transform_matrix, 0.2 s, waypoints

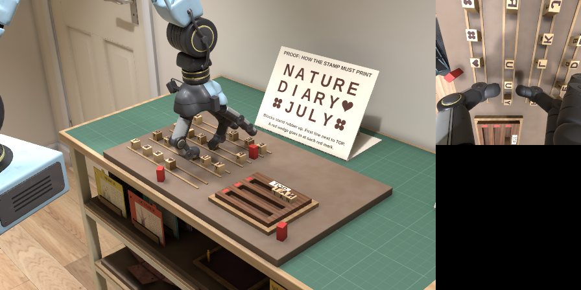R 549 -151 57, 4 -2 -100, 95 -30 4, 28, tips 0 -27 158, 30 123 159, 0 24 160, -30 124 157. Camera -443 -854 695, 74 49 -46, 53 -84 -5
matrix: 0.297 0.954 0.035 0.549 0.955 -0.297 -0.015 -0.151 -0.004 0.038 -0.999 0.057; gripper: 0.028; thumb: 0.000 -0.027 0.158; index: 0.030 0.123 0.159; middle: 0.000 0.024 0.160; ring: -0.030 0.124 0.157

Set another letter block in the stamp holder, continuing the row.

matrix: 0.296 0.954 0.035 0.551 0.955 -0.296 -0.014 -0.152 -0.003 0.038 -0.999 0.050; gripper: 0.023; thumb: 0.000 -0.024 0.158; index: 0.030 0.125 0.156; middle: 0.000 0.020 0.160
